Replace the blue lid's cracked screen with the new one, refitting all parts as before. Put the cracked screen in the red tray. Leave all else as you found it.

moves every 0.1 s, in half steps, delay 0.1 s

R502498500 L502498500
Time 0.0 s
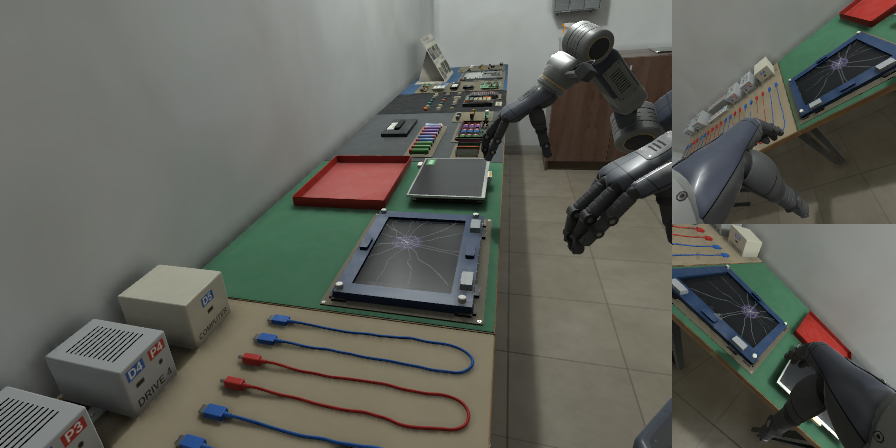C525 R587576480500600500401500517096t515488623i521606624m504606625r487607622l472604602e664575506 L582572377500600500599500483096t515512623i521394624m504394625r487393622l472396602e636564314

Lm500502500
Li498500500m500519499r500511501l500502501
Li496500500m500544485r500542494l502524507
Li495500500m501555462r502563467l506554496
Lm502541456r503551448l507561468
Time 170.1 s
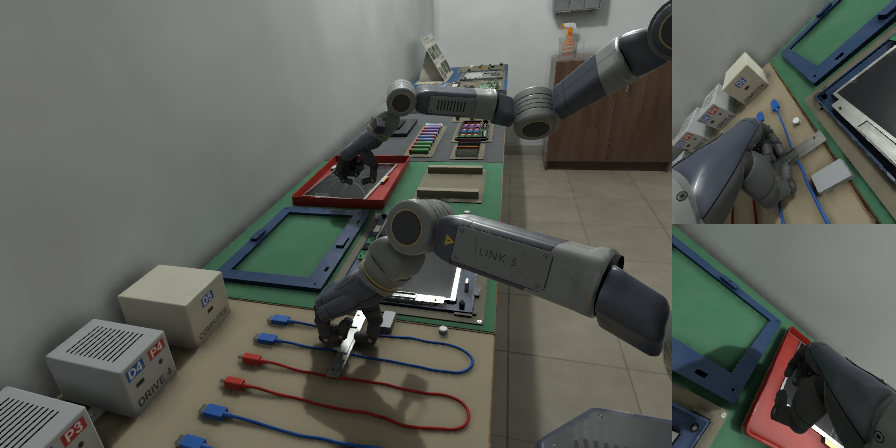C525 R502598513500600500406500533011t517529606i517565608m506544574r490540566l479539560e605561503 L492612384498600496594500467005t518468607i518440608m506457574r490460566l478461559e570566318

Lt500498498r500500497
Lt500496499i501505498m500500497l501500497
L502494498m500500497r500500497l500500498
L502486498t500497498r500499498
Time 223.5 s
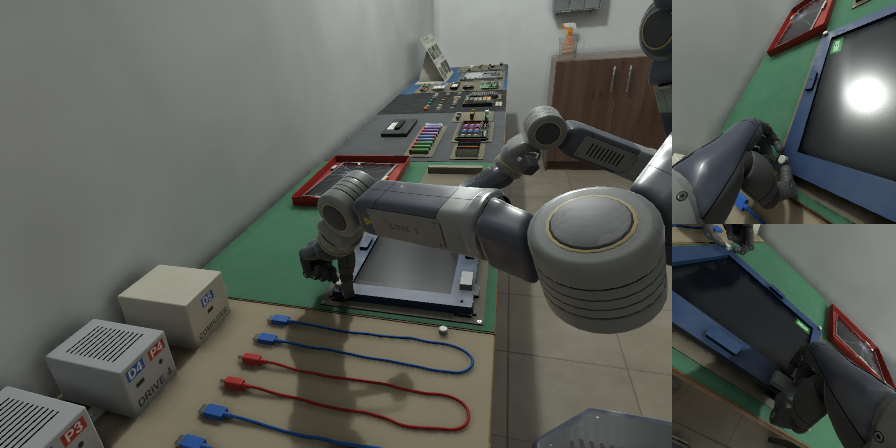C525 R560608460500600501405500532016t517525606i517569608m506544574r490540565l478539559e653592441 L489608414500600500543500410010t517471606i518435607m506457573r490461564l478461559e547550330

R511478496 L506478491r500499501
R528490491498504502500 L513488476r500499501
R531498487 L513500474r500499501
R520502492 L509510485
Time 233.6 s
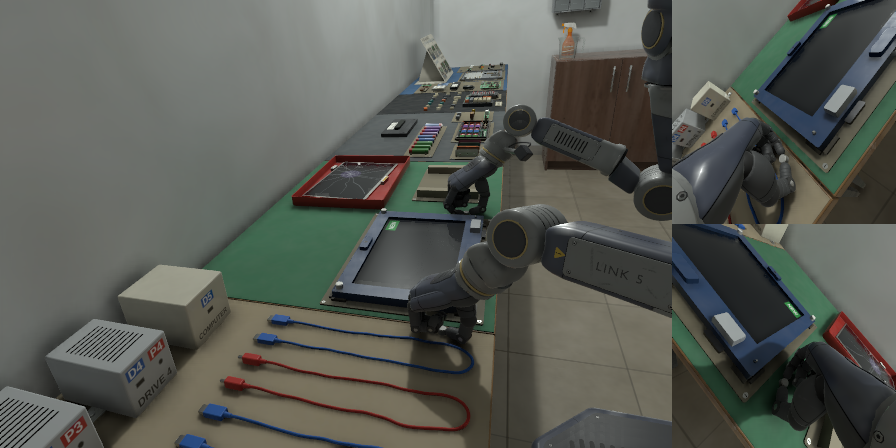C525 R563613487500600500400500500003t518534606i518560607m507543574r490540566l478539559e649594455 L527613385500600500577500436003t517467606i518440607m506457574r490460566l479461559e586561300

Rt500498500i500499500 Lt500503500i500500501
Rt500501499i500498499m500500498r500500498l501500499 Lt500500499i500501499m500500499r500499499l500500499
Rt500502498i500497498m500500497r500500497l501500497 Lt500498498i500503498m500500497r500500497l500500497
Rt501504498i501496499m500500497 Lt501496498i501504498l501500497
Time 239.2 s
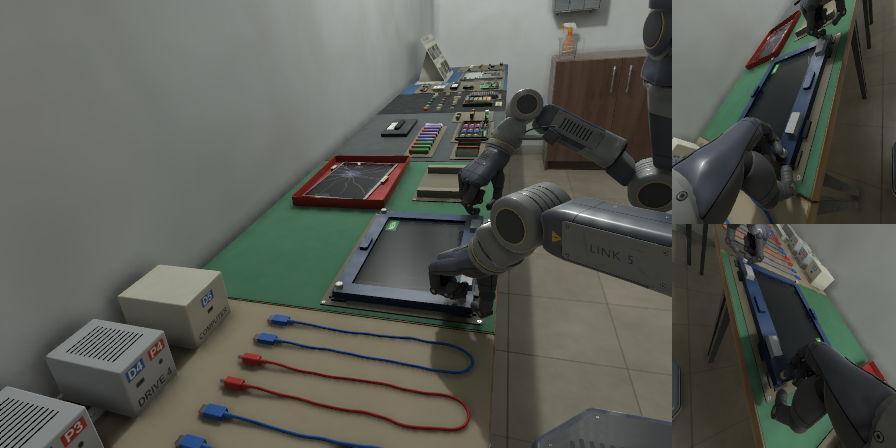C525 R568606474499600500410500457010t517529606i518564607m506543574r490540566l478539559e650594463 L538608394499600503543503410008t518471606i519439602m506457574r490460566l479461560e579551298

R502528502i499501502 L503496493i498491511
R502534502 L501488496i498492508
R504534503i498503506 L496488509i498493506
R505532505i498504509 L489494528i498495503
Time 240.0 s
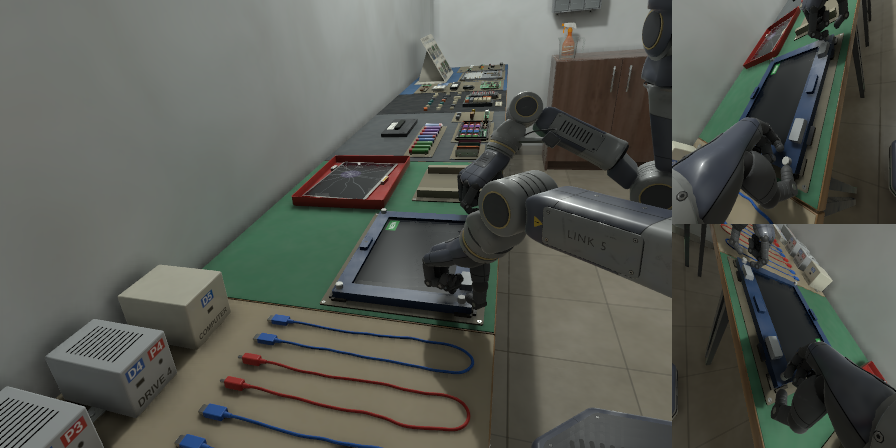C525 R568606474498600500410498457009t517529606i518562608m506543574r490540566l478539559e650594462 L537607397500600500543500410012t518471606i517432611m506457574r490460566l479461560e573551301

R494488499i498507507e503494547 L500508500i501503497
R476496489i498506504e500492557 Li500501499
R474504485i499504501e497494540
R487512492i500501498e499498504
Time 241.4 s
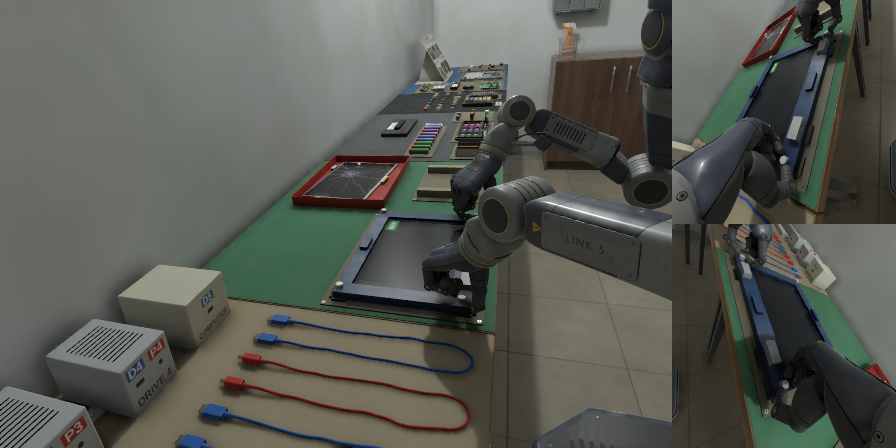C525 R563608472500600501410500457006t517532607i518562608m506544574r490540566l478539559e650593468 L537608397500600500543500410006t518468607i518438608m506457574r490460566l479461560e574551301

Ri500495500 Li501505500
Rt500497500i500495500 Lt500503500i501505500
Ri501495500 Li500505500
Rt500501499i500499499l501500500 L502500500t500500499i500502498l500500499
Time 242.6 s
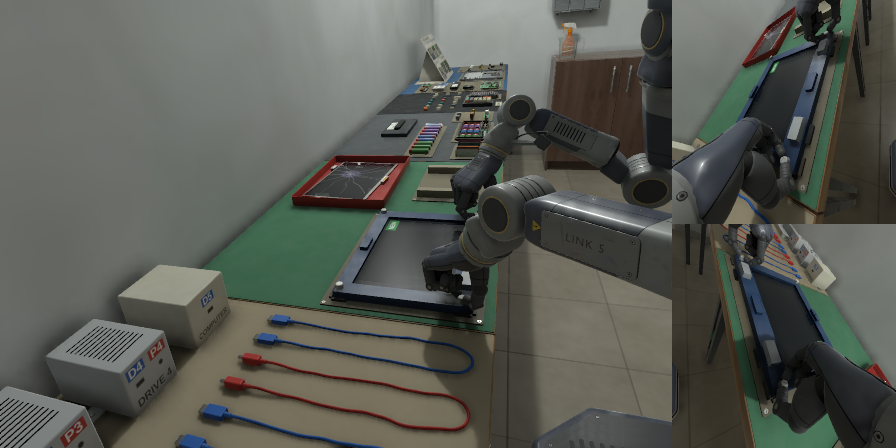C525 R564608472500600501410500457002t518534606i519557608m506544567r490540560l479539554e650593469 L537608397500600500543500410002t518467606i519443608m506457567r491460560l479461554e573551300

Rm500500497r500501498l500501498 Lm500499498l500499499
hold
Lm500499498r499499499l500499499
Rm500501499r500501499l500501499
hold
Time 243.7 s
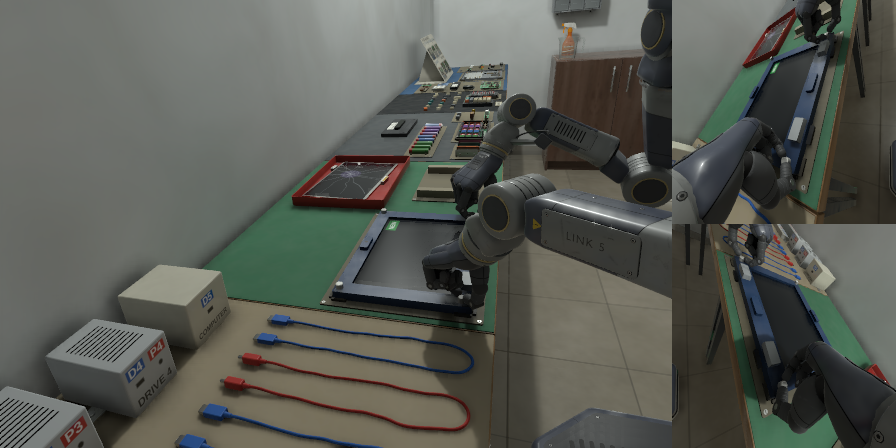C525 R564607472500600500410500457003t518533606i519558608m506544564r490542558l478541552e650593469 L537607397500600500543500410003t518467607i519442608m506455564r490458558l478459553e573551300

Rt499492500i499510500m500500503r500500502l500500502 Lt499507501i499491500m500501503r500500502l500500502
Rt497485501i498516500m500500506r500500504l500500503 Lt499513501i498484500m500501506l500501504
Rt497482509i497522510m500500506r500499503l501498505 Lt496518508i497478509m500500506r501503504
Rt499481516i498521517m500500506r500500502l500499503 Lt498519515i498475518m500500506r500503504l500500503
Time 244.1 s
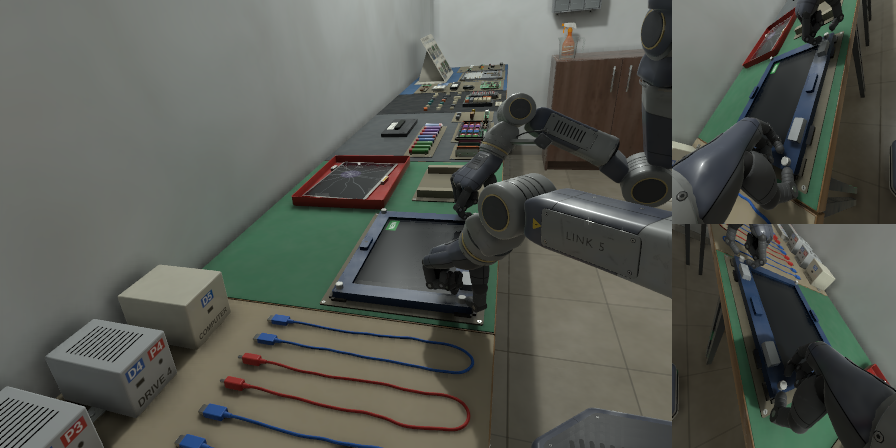C525 R564607472500600500410500457018t517523607i518569608m506543567r490542560l478541554e650593469 L537607397500600500543500410017t517476608i518432608m506456567r490458559l478460554e573551300

Rt500475515i499526514m500500505r500500502 Lt499526515i498474515m500500504l500500502
Rt501477507i500524506r500500502l500500502 Lt501524507i500483506m500500503r500500502
Rt500485501i501522499r500500502 Lt500516501i501481497l501500501
Rt500493499i501512496r500500502 Li502489496m500500501r500499501l501500501
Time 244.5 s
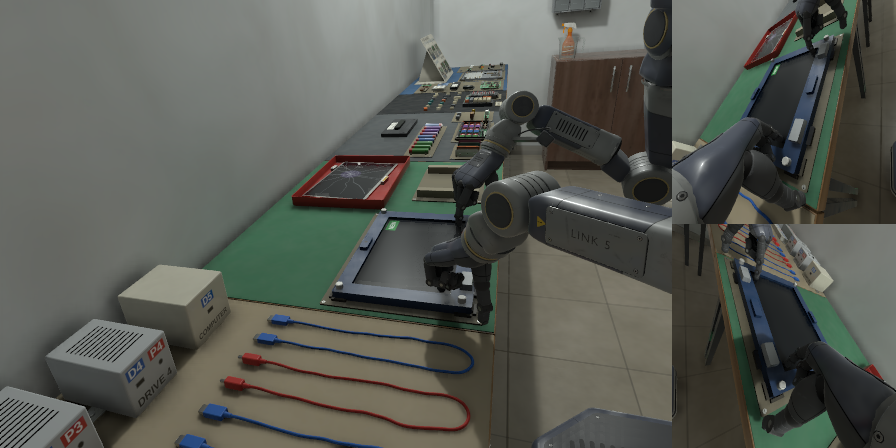C525 R564606472499600500410499457062t516494624i515599625m506543574r490541563l478540557e650593469 L537606397500600501543501410062t516506624i514400626m506456573r490461563l478460558e574551300

Rr500500502l501500501 Li501488496r500499501
Ri500503498 Li501490496r500499502l500500501
Ri500503498r500499501 Ll500501501
Ri500502499r500499501l500499501
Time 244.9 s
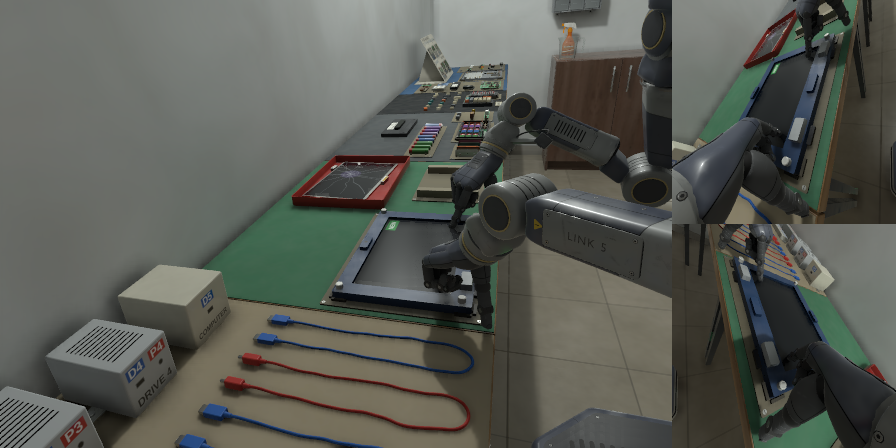C525 R564607472499600500410499457073t516487623i516607623m506543574r490541565l479540559e650593469 L537607397500600500543500410073t515512623i516391622m506456574r490460565l479460559e574551300

Li500498499
Ri500502499 Li500499499
Ri500502499 Li500499500
Li500501500
Ri500501499
Li500502501
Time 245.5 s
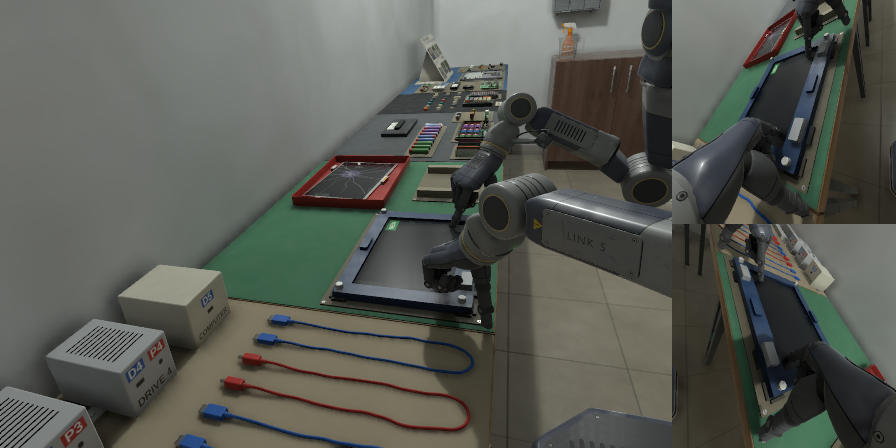C525 R563607472499600500410499457073t515487623i515607623m506543574r490540566l478539560e650593469 L537607397500600500543500410074t515512623i516390622m506456574r490460566l479461559e573551300

Li500503501
Li500504501
Li500504501
Ri500501499 Li500504501
Li500504501
Li500506502
Li500508503
Li500510503
Li500511503
Ri500501500 Li500511503
L502502498i501511503
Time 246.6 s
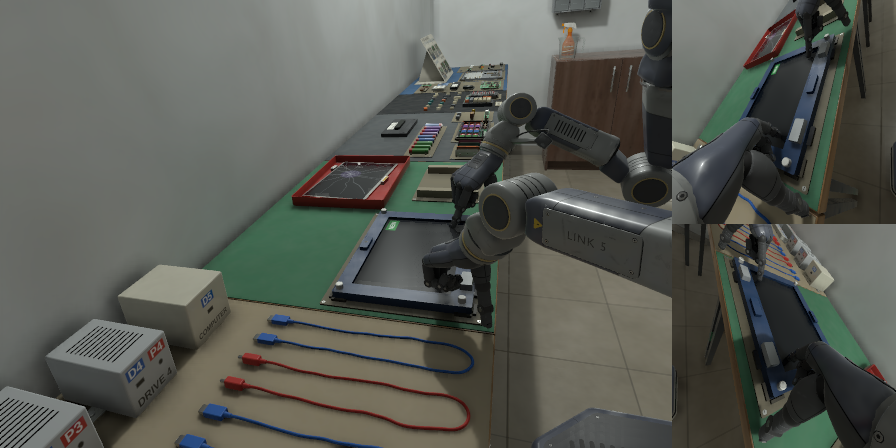C525 R563607472499600500410499457072t515487623i515606623m506543574r490540566l478539560e650593469 L537607398500600501543501410070t515512623i515397624m506456574r490460566l479461559e574551300

Ri499500500 Li501511503
hold
hold
Ri500498501
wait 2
Ri500497501 Li501507501
hold
Li501506501
Ri500497501
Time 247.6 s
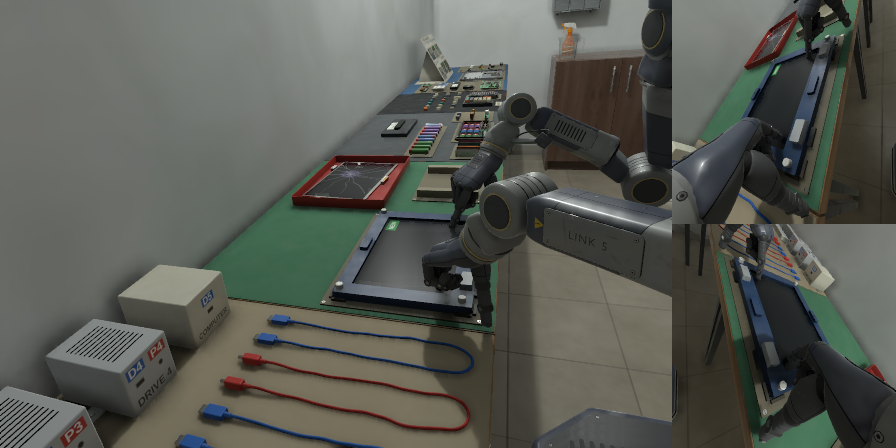C525 R563607472499600500410499457073t515487623i515607623m506543574r490540566l478539560e650593469 L537606398499600501543501410068t515512623i516401625m506456574r490460566l479461559e574551300

Ri500496501
Li500507502
Li500508502
Ri500496502
hold
Li501507501
hold
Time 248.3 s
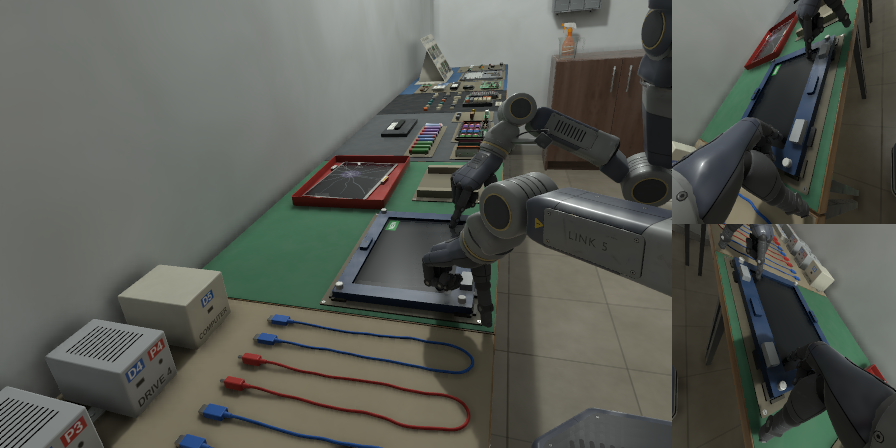C525 R563607472499600500410499457073t515487623i515606623m506543574r490540566l478539560e650593469 L537606398499600501543501410068t515512623i515401625m506456574r490460566l479461559e574551300

Ri501495501 Li501506501
hold
hold
R503480505500502498500 L501482494498498500500
R502440513500506498500 L494442489498494500500i500507501
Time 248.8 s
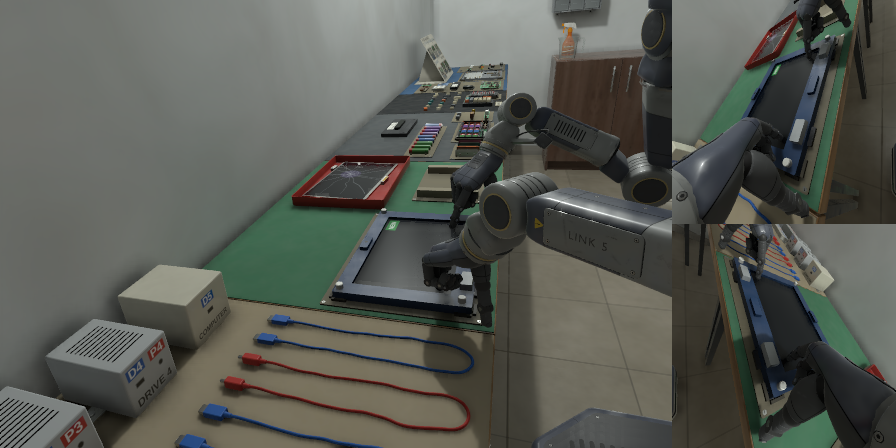C525 R563606472499600500410500457072t516487623i516605623m506543574r490540566l478539560e650593469 L537606398500600501543501410068t515512623i516403626m506456574r490460566l479461559e574551300

R499414526500514500500i500500501 L483414483498486500500i500496500
R497412546500526500500i499503500 L471412470498476500500i499489498
R495420558500534500500i499503499 L461418460500468500500i500489497e499458486
R495424560500534500500 L457424457500464498500e499458486
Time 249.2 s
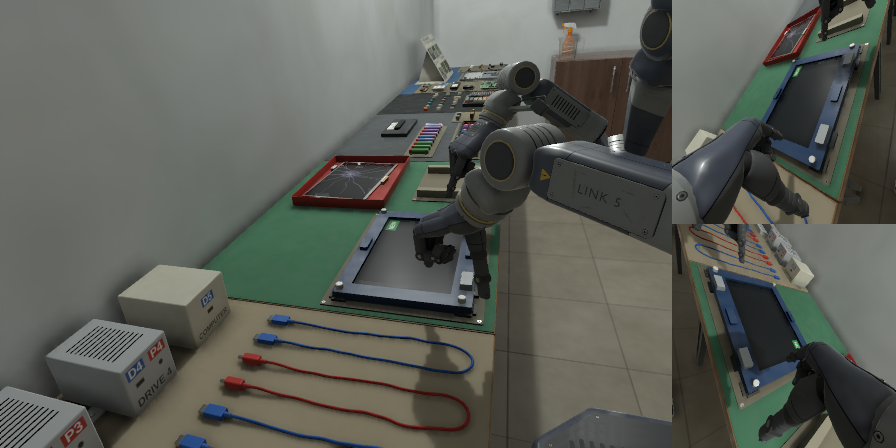C525 R563587482500600501403500474071t516487623i515604624m506543574r490540566l478539560e644586491 L530587391500600500558500419070t515512623i515398625m506456574r490460566l479461559e573542296

R496430554498534500500 L461432460500464500500i500496499e495462493
R496442546500536500500i500501500 L467442467500466500500
R498462530500528500500 L479460480500474500500
R501482514 L492482490
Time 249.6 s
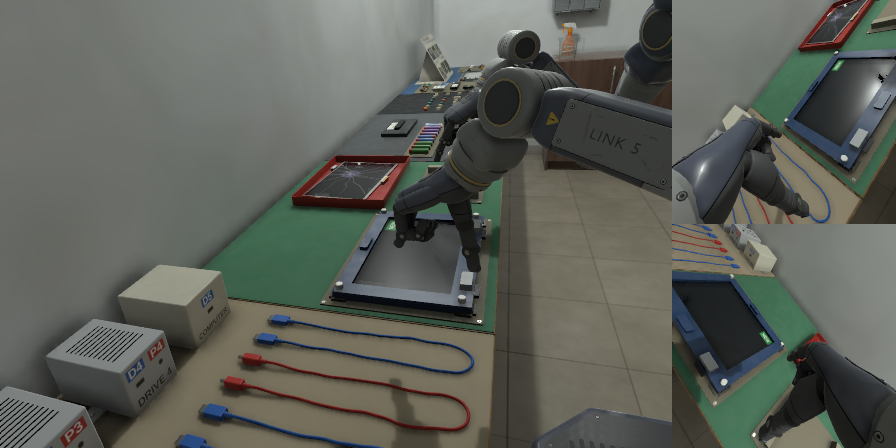C525 R561575491500600500400500496072t516487623i515606623m506543574r490540566l478539560e640581500 L523575384500600501575500434071t515512623i516395624m506456574r490460566l479461559e573537295

hold
hold
L502500500500498500500
hold
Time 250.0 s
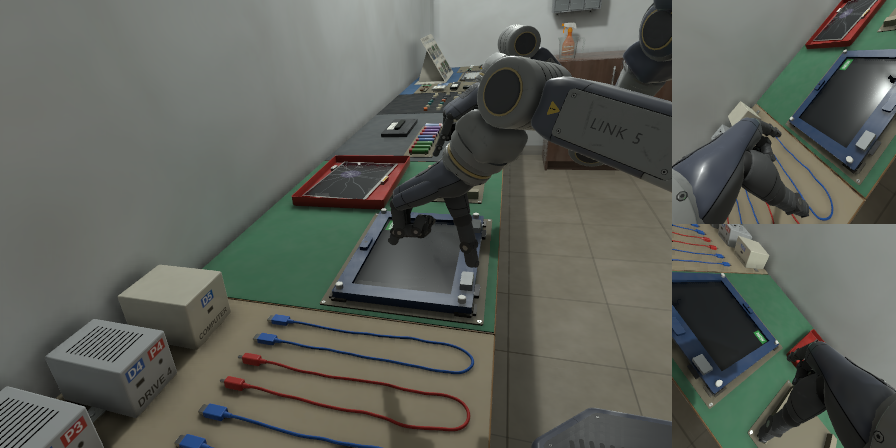C525 R561574492500600500400500499072t516487623i515606624m506543574r490540566l478539560e639579501 L523574384500600500577500436072t515512623i516394624m506456574r490460566l479461559e573535295

hold
hold
hold
hold
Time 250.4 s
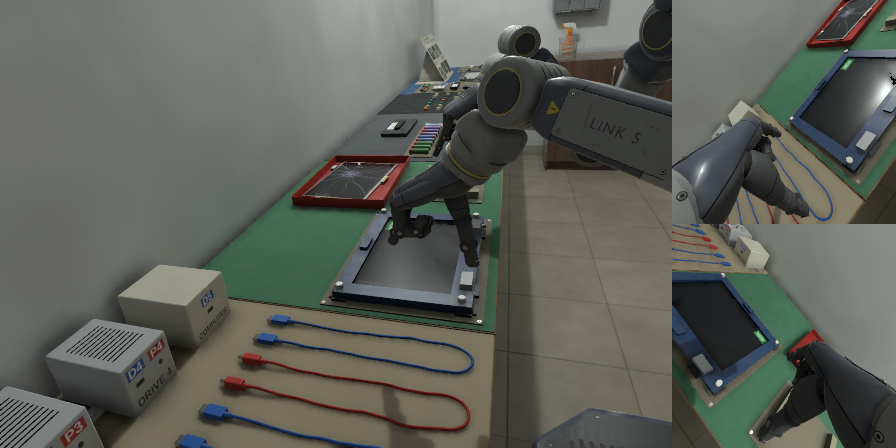C525 R561574492500600500400500499072t516487623i515606624m506543574r490540566l478539560e639579501 L523574384500600500577500437072t515512623i516394624m506456574r490460566l479461559e572536295

hold
hold
hold
hold
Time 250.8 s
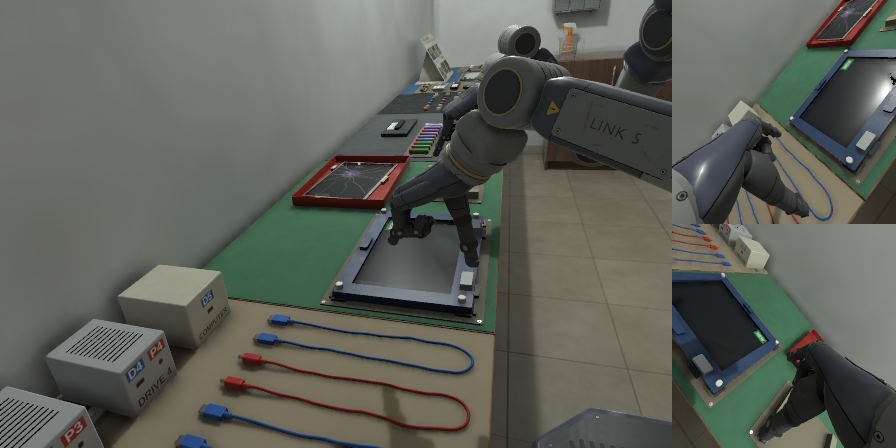C525 R561574492500600500400500499072t516487623i515606624m506543574r490540566l478539560e639579501 L523574384500600500577500437072t515512623i516394624m506456574r490460566l479461559e572536295

hold
hold
hold
hold
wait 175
done
